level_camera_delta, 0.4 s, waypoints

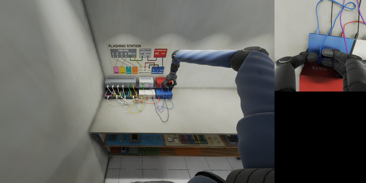R 348 632 817, -3 100 1, -100 -3 -6, 11, tips 0 -19 158, 15 14 159, -15 16 160. Base. Camera 758, 0 65 76, 100 0 0

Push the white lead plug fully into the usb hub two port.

R507464478499500500513t500495500i500510501m500507500 B500500500
